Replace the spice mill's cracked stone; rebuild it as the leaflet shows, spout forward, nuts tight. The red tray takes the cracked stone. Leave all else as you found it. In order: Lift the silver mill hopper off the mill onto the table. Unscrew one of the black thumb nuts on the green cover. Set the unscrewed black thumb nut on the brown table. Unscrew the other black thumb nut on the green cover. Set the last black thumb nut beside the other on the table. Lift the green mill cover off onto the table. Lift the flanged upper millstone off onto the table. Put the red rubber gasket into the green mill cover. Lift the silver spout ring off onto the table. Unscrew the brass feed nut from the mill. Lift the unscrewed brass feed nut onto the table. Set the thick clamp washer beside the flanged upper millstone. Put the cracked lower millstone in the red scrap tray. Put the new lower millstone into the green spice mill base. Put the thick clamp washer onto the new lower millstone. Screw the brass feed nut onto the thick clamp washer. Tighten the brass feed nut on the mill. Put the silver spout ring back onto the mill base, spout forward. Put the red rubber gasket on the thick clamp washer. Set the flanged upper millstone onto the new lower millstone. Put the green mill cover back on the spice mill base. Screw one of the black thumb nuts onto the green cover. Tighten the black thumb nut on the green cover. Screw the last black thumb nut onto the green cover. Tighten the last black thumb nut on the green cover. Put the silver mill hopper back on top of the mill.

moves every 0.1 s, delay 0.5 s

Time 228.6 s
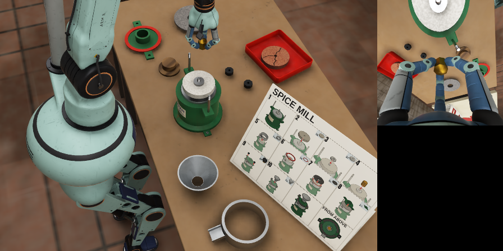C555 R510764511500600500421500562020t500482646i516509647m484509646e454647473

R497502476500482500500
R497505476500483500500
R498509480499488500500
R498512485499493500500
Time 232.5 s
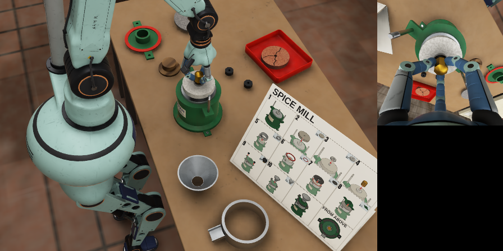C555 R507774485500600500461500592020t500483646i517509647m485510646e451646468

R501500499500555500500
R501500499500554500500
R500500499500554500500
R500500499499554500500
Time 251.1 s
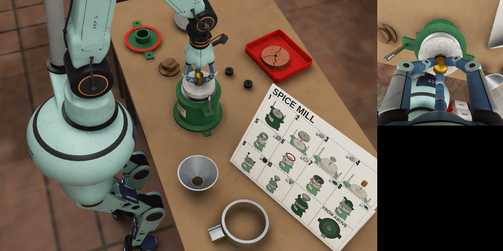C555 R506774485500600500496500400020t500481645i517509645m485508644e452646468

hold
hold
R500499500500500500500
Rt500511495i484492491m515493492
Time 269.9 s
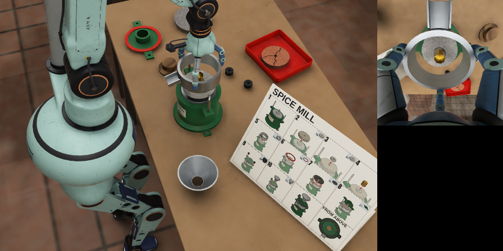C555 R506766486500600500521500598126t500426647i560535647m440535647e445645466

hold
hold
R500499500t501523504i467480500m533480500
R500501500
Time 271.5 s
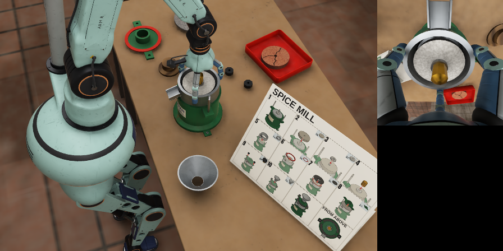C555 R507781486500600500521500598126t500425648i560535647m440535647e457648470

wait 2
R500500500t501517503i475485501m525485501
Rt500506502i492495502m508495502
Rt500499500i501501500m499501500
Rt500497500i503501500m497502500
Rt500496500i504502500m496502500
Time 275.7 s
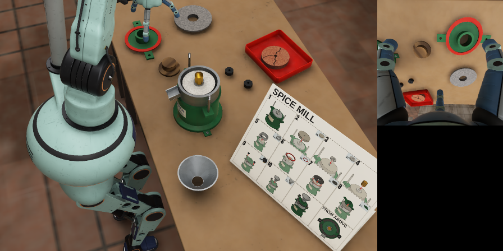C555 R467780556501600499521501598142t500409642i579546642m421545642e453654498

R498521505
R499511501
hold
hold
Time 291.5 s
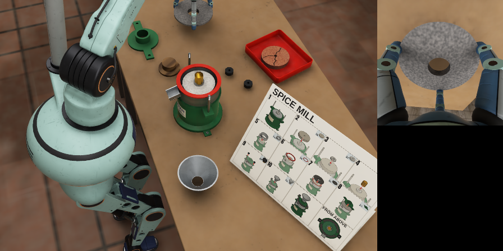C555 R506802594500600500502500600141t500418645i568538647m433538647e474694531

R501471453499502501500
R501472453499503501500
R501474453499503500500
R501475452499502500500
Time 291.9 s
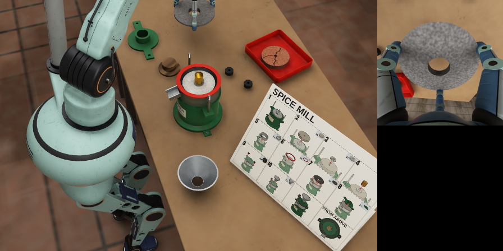C555 R506788577501600501505499600141t500418645i568538647m433537647e472675517

R501476451499502500500
R501477451499503500500
R501479452499503500500
R501480451499502500500
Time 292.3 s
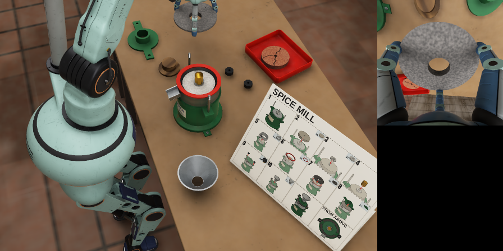C555 R506776556500600501509499600141t500418645i567538647m433537647e467662501

R501481450499502501500
R502482450499503501500
R502485449499503500500i470485504m530487504
R501487448499503500500
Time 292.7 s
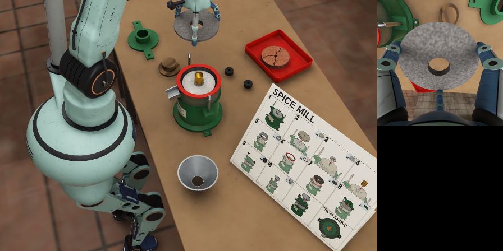C555 R506767535501600501513499599141t500418645i567538647m433537647e460652485

R501492449499503500500
R501498449498503500500
R501509460
R501519472499501500500
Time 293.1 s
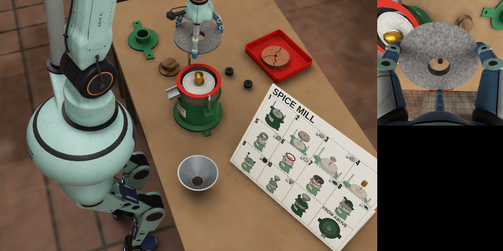C555 R506759513500600501516499599141t500418645i567538647m433537647e451647472

R501524485
R501525495
R500522499
R500515500
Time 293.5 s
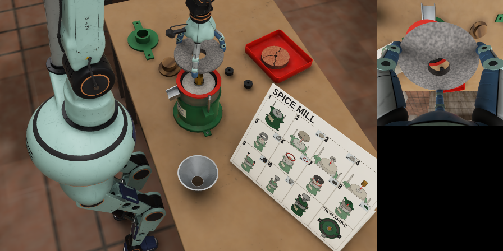C555 R506758491500600501520499598141t500418645i567538647m433537647e441644465

R500507500
hold
hold
hold
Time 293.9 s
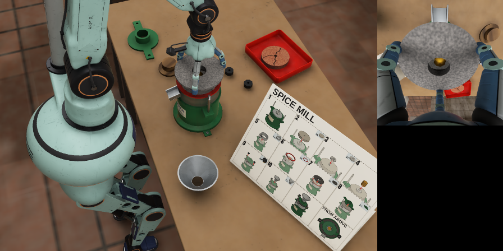C555 R507769486500600501521499598141t500418645i567538647m433537647e446645466

R500499500
R499502501
R499503501
R500503500
R500503500
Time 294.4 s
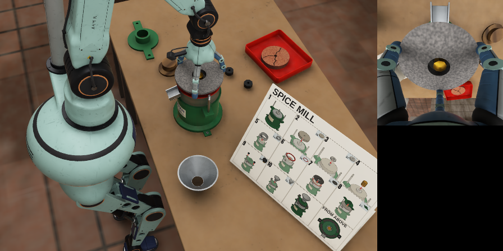C555 R507772486500600500521500598141t500418645i567538647m433537647e450646468

R500504500
R500504500
R500504500
R500503500
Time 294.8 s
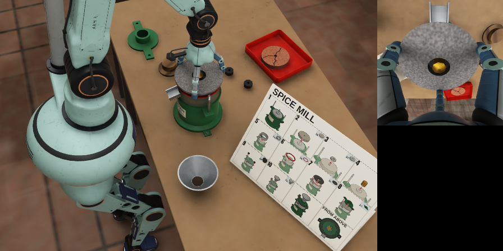C555 R506773486500600500521500598141t500418645i567538647m433537647e451646468

R500503500
R500503500
R499503500
R500499500
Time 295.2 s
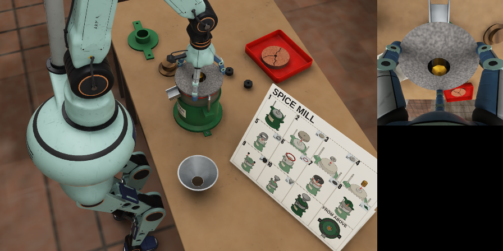C555 R507776486500600500521500598141t500418645i567538647m433537647e453647469

R500498500
hold
hold
hold
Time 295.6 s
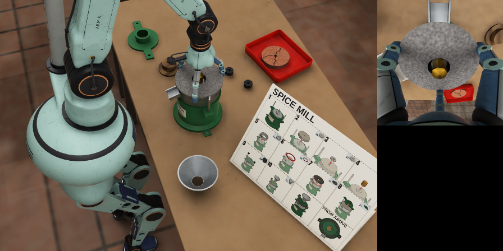C555 R507778486500600500521500598141t500418645i567538647m433537647e455647469

hold
Rt499516504i472485504m528488504
R499500500t500508503i487493504m513494504
Rt500499500i500501500m499500500
Rt500498500i502501500m498501500
Rt500496499i503502500m497502500
Rt500492496i509505496m492506496
Ri508505496m491506495
Rt500498498i505504496m494504496
Ri502502498m498502498
Rt500502501i500501500
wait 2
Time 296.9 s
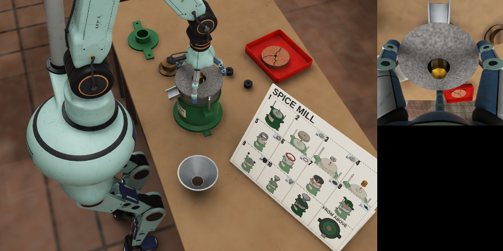C555 R506777486500600500521500598142t500410643i574542645m426542645e454647469

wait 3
R500495500
R500487500
R500480500
R500475500
R501477500
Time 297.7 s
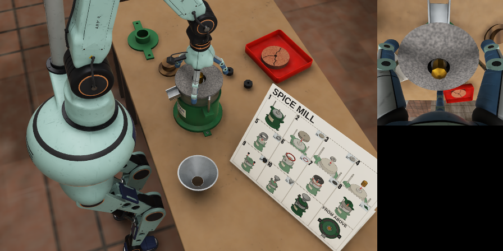C555 R506777486500600500521500598142t500410642i577545643m423545642e454647469

R501483500
R500491500
R500497500
hold
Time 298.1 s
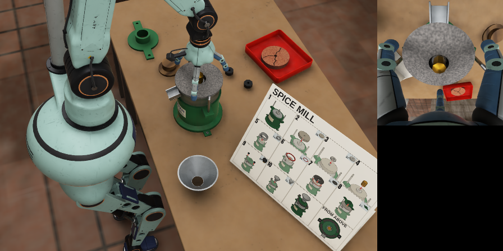C555 R506772486500600500521500598142t500410642i577545643m423545642e450646468

hold
R499499501t500502501i498499501
R497492504t500512505i488493504m509495505
R494486511
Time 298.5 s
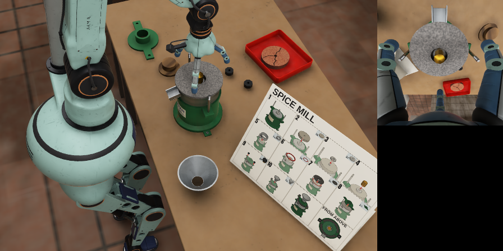C555 R506765486500600500521500598142t500410642i577545643m423545642e444645466

R486486524t500509503i492495503m509495504
R479491536t500505500i488493500m510495501
R476497542500500500500i489494500m511494500
R474502545t500504500i490494500m510494500
R474507544t500509500i490494500m510494500
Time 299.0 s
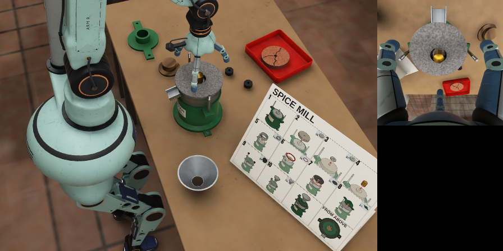C555 R506763487500600500521500598142t500414644i574543644m424544643e443644465

R475509544t500510500i490494500m510494500
R475511545t500509500i490494500m510494500
R475513543t500508500i491495500m510494500
R474515543t500508500i496498500m509494500
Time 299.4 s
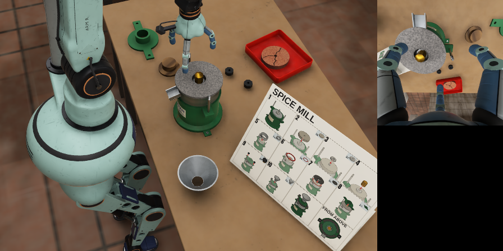C555 R498759501501600499521500598127t500424647i558534647m438536647e440644463

R475516544t500509500i496498500m504498500
R476517542t500510500m504498500
R476519541t500510500
R476521541t500500499i496497500m505497500
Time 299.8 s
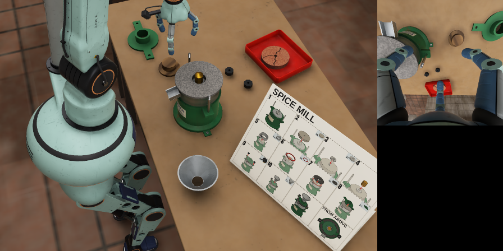C555 R487762520501600499521501598102t500435647i547527647m450529647e445645468

R477522540t500506499i488493498m513492498
R477525540t500504500i496497500m504498500
R477528539t500503500i504502500m496502500
R478531537i507504501
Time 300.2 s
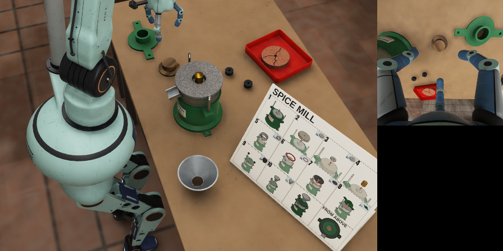C555 R477769539501600499521501598085t500446647i542524647m457525647e450648481

R481533533m495503500
R485534526
R489534519
R494527511
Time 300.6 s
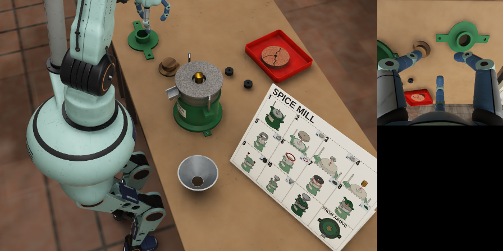C555 R467779557501600499521501598067t500453646i534519646m467519646e452654498

R498518505
R499509501
hold
hold
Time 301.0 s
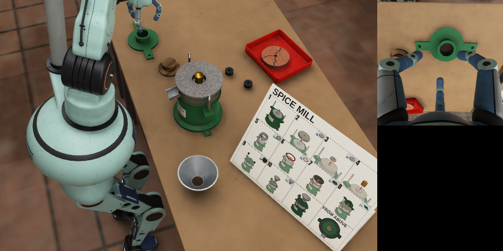C555 R458793571501600499521501598077t500453646i540523647m460523646e452664515

hold
hold
R500508500
R500516500
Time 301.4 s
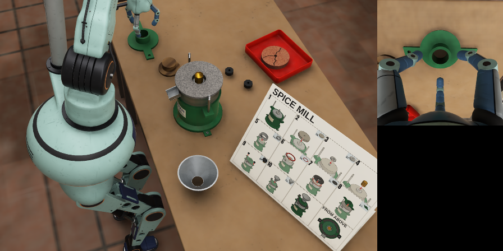C555 R457801575501600500521500598078t500453646i540523647m459523646e452670522

R500521500
R500523500
R500520500
R500514500
R500506499
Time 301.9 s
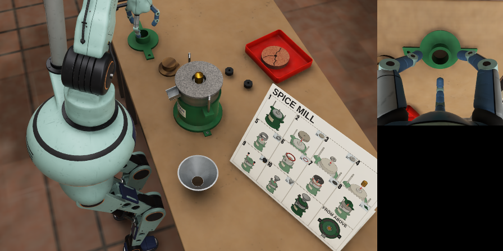C555 R457803574501600500521500598078t500453646i540523647m459523646e452670523

R500501500
hold
hold
R500500500t500506500i495497500m505497500
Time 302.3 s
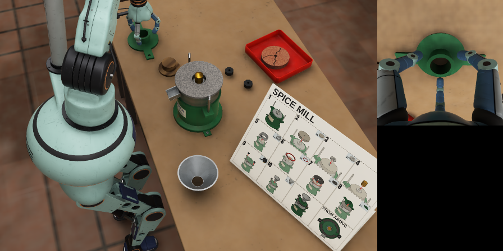C555 R457812575501600500521500598078t500453646i540523647m459523646e453676528

Rt500512500i489494500m510494500
Rt500512500m510494500
Rt500512500i489494500m510494500
Rt500501500i497498499m503499500
Rt500507498i489494496m511494497
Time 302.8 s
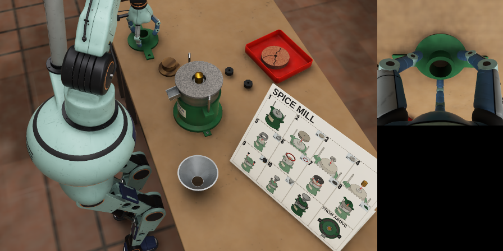C555 R457813574501600500521500598078t500453646i540523647m459523646e453677529

Rt500515494i479488490m521488491
Rt500521492i472485487m527484487
Ri473485488
Rt500519493
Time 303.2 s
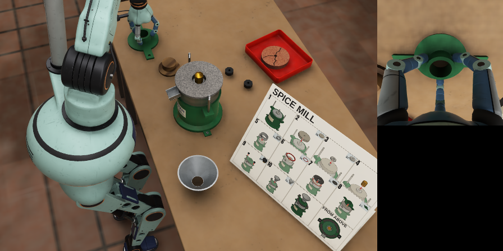C555 R457813574501600500521500598055t500465646i531518647m468518647e453677529

Rm526486488
Ri474486488
hold
R500498500
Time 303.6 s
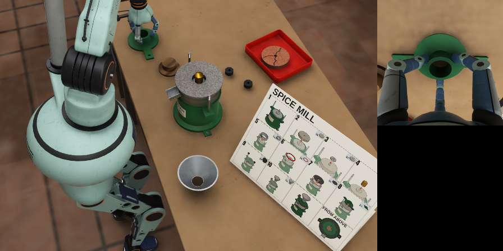C555 R457814574501600500521500598052t500467646i529516646m470517646e453677529

R500489500
R501477499
R503464494
R506454489
R510451483
R513455477
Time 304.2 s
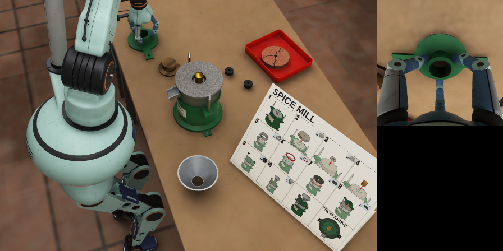C555 R457813574501600500521500598051t500467646i529517646m470517646e453677529

R516457472
R518461468
R520465465
R522468463
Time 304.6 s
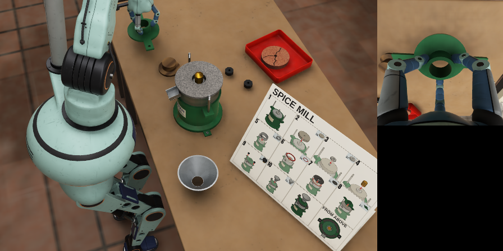C555 R458796571501600501521499598051t500467646i529517646m470517646e452667519

R522471461499499500500i475485488m527487488
R523472459
R524475459
R525478459499500499500
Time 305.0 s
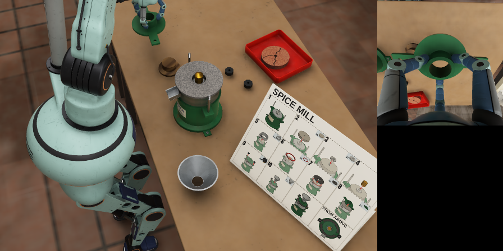C555 R466779558500600501521499598051t500467646i529517646m469517646e452655501

R525480458
R525481456
R526484455
R526486455499499499500
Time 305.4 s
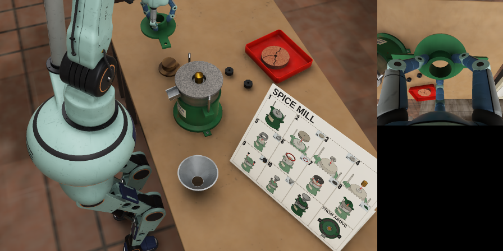C555 R475766541500600501520499598051t500467646i529516646m470517646e450648481

R526488455
R526491454
R527496455
R527501454
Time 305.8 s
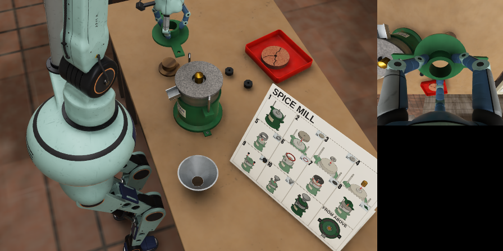C555 R486758522500600501520499598051t500467646i529516646m470517646e443645467

R523509460499500499500
R519516468
R512518481
R505515492
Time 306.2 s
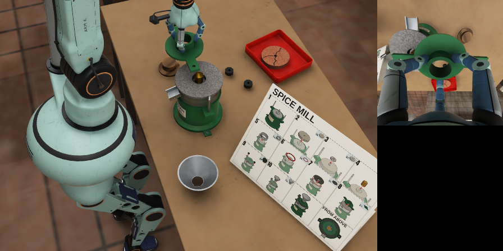C555 R497754502501600501519499598051t500467646i529516646m470517646e436644461

R501508498
hold
hold
R500500500
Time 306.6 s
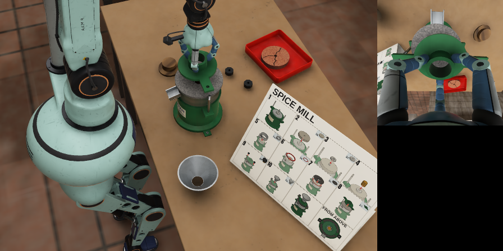C555 R505758486501600501519499598051t500467646i529516646m470517646e438644463

R500502500500499501500
R500503501
R500504501
R500504500
R500504499
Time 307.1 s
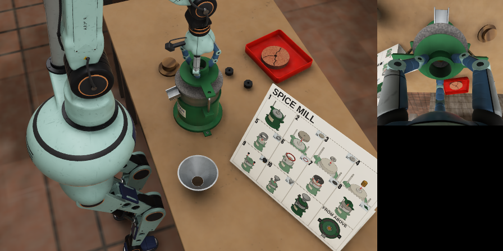C555 R506762485502600500519499598051t500467646i529516646m470517646e441644465

R500503500
R500503500
R500504500
R500504500
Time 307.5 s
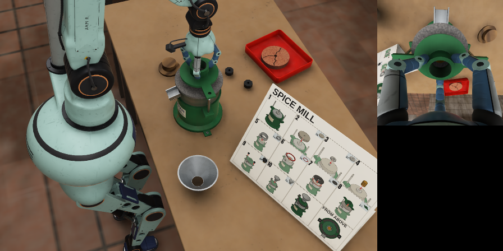C555 R506763485501600500518500598051t500467646i529516646m470517646e443644465

R500504500
R500504500i474486489
R500504500
R500504500
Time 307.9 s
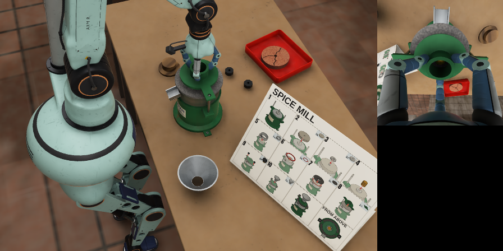C555 R506765485501600500518499598051t500467646i529516646m470517646e444645466

R499504500
R499504500
R500499500
hold
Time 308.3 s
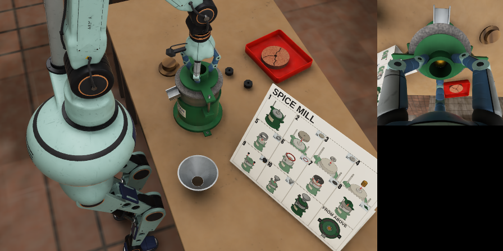C555 R506768485501600500518499598051t500467646i529516646m470517646e446645466

hold
hold
hold
hold
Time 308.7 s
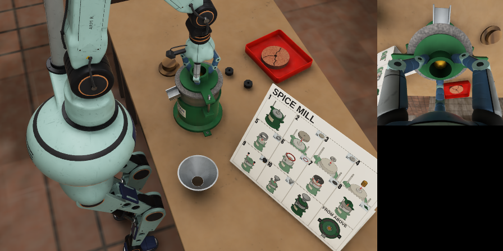C555 R506769485501600500518499598051t500467645i529517646m470517646e447645467

R500500500t500517494i476487490m525488489
Rt500508498i489494497m512494497
Rt500499500i501500500m499500500
Rt500497500i502501500m498501500
Rt500496500i503502500m497502500
Rt500489500i510506500m491505500
Rm492505500
Rt500493501i506504500
Rm498501500
hold
